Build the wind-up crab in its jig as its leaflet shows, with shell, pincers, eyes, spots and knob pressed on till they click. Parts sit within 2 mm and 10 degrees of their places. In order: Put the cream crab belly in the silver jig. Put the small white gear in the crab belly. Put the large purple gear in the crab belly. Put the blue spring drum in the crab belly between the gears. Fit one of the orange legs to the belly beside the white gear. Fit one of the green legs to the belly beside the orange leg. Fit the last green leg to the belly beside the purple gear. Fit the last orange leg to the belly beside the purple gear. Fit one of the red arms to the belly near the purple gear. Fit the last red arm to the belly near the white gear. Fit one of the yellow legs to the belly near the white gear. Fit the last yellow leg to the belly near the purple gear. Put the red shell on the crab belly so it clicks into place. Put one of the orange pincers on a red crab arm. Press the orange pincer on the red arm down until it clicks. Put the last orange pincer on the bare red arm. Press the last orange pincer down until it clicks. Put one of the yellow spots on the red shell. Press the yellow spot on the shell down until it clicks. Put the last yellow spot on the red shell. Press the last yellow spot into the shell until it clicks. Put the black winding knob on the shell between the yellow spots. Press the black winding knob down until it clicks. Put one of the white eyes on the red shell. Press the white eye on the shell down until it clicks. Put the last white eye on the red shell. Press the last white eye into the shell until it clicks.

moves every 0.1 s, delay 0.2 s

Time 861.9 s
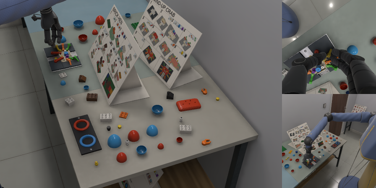C542 R389792672507600505524494597015t500481676i515518678m485518678e435666582

hold
hold
hold
R499497500
R499495500
R500490500499500501500
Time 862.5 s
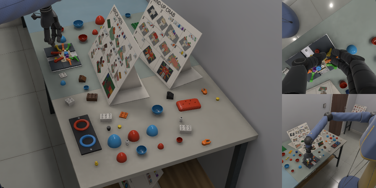C542 R389791672507600505524494597015t500481676i515518678m485518678e435664582

R501485500
R504480501499500502500
R506479501498500504500e503484500
R510483502498500504500e501478502
R512489503498500503500e500485500
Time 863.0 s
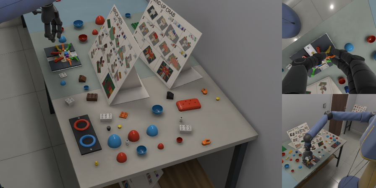C542 R391784672504600503524496597015t500481676i515518678m485518678e437661581

R510495502498500502500
R508500501499500502500
R503502500
R501501500
R499500500
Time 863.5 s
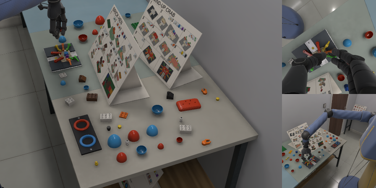C542 R397781673499600500524500597015t500481676i515518678m485518678e438655581

hold
hold
hold
B502501500
B508504500
B515508500
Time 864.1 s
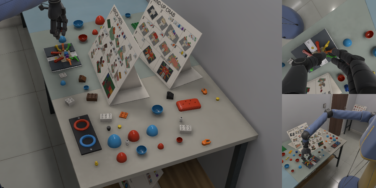C542 R397781674499600501524500597015t500481676i515518678m485518678e439655581

B523512499
B530515499
B535518499
B539520499
B540521499
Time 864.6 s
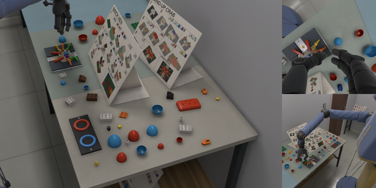C542 R401782687499600500524500597015t500481676i515518678m485518678e441656592

B540520499
B539519499
B535518500
B530516500
B523512499
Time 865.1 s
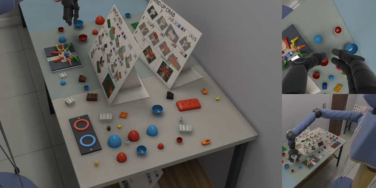C542 R409781712499600500524500597015t500481676i515518678m485518678e450655618

B515508500
B507504500
hold
hold
hold
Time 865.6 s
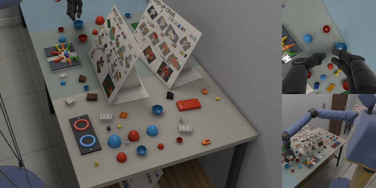C542 R411781719499600500524500597015t500481676i515518678m485518678e452655626

hold
hold
hold
hold
R499497499t500498500i500502500m500502500
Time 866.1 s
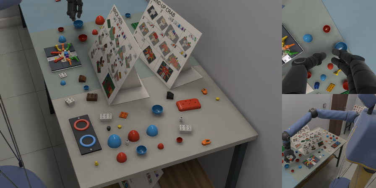C542 R411781719499600500524500597015t500481676i515518678m485518678e452655626

R499495500
R500491500500498500500
R501488500500494500500
R503484500500488500500
R505482500500481500500
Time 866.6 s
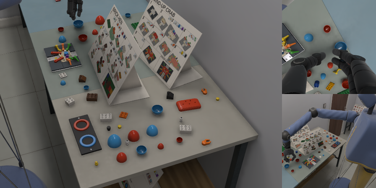C542 R411779719499600501522500598018t500479676i515519678m485520678e452654626

R507482501500474500500e498480501
R507486501501470500500e499479500
R508488500501467500500
R509490500501466500500
R509493501501465500500
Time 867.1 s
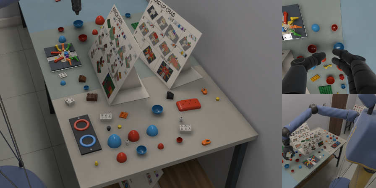C542 R416770719498600501470498595018t500479676i515520678m485520678e453641624

R509494501501465500500e496483501
R509494501501465499500e495481501
R509494501502465499500e496485501
R510495501501465500500e496488501
R511497500501465499500e494487502
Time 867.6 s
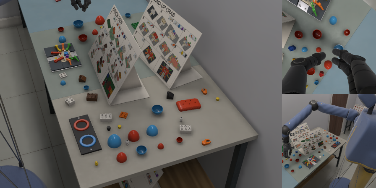C542 R421767720498600503420497560018t500479676i515520678m485520678e453633624

R510498501501465499500e493486502
R510498501501465499500e496495502
R510499501501465499500e499501501
R510501500500466499500e501508501
R510502500500465498500e501511502
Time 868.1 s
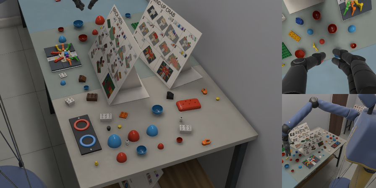C542 R428767721497600503400498496018t500479676i515520678m485520678e451625624

R509504500500465498500e501512502
R508504501500465499500e500511502
R508504501500465499500e498511504
R508505501500465499500e497512505
R508505500500465499500e498511504
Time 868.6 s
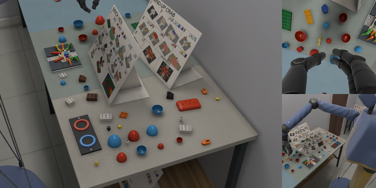C542 R434769721498600501429500429018t500479676i515520678m485520678e452629624

R507506500500465499500e499513503
R508506500500465499500e500516503
R507507500500465499500e499513503
R507507501501465499500e498510503
R506508500501465500500e499514503
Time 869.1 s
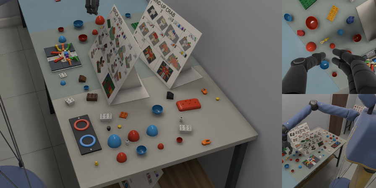C542 R440773721499600500490500401018t500479676i515520678m485520678e452633624

R506508500500465500500e500515502
R505508500500465499500e500516502
R504509500501466499500e497514504
R505509501501465500500e498513503
R504510500500465500500e498513503
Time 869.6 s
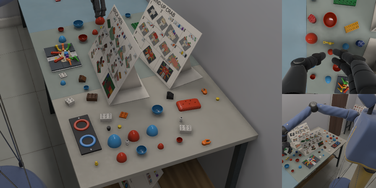C542 R443778722499600500549501413018t500479676i515520678m485520678e453638624

R504512500500466500500e498519503
R504513501501468500500e498522502
R504514500501473500500e498520502
R504515500501479499500e496516504
R502514500500486499500e493512506
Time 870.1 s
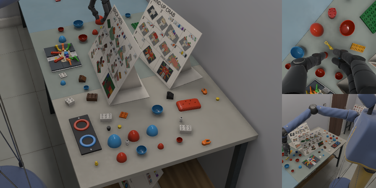C542 R446786722498600500592502460018t500479676i515520678m485520678e453645625

R500512500500492500500
R500505500
R501500500
hold
hold
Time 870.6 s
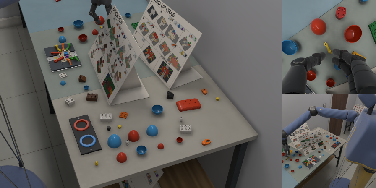C542 R448792722498600500598502478018t500479676i515520678m485520678e452649626

R498499500
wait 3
R499501498500499499500
R500504497500498499500
R500508497500497500500
R500511497500497500500
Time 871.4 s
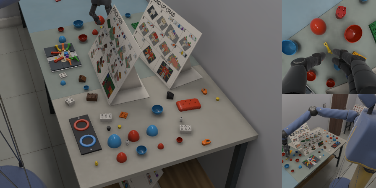C542 R448793722499600500598501478018t500479676i515520678m485520678e452649626

R499512498500497500500
R499512498
R499508499
R499504500
hold
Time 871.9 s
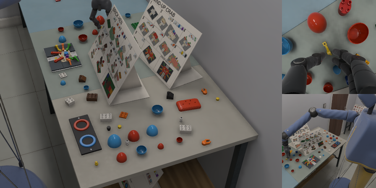C542 R448800721499600500599501483018t500479676i515520678m485520678e451654626

hold
hold
Rt500504500i500495500m500495500
hold
Rt500504500i500495500m500495500
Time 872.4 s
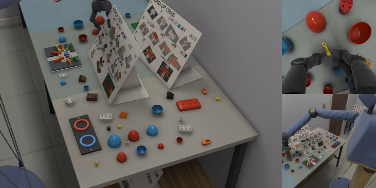C542 R448800721499600500599501483018t500479676i515519678m485520678e451654626

Rt500504500i500496500m500496500
Rt500502499i500498499m500498499
Rt500504498i500496498m500496498
hold
Rt500503499
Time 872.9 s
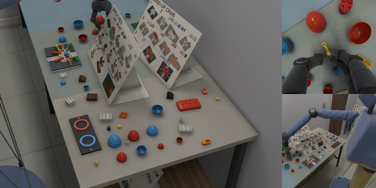C542 R448800721499600500599501483006t500484676i515514678m485513678e451654626

hold
Rm500499500
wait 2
R499497499
R499493499
R498488498
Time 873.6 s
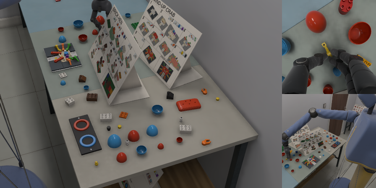C542 R448800721499600500599501483004t500485675i515513677m485510676e451654626

R496481495
R493475489500501499500
R489472481500502499500
R484470471500504499500
R479473462500506499500
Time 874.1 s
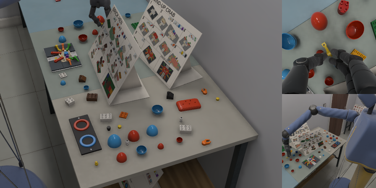C542 R446791717500600501598500482004t500485675i515513677m485510676e455647623

R475478455500507499500
R473485450500508499500
R470489448500508499500
R469493446499508499500i500496499
R468497446499509499500
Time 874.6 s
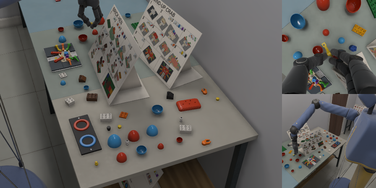C542 R432779691503600503595498468004t500486675i515513678m485510676e471633607

R468500446499509499500e511501487
R469503447499509499500e508501490
R470506448499509499500
R471510449499508499500
R474512454499506499500
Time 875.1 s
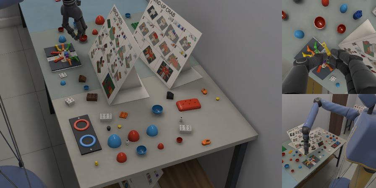C542 R417779664506600503589496454004t500485675i515513678m485510676e476632600

R477516460499505499500
R482517468499504499500
R487516476499503499500e500514503
R490514483e500512502
R493512491e501511500
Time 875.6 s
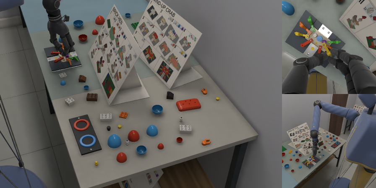C542 R405787641508600501583494445004t500485675i515513678m485510676e478640599

R496509495e501510499
R498503498500500500500e501504499
hold
hold
hold
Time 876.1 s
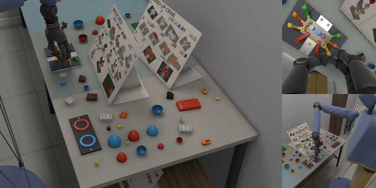C542 R403792637508600501583494444004t500485675i515513678m485510676e477645601

hold
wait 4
R498500500
R498502499501501501500
R498504498
R498505498501501501500
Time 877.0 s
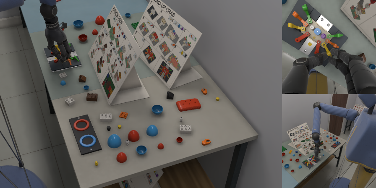C542 R403793637508600501583494444004t500485675i515513678m485510676e477645601

R498505499t500502500
R498504500
R498503500
R499502500t500503499
hold
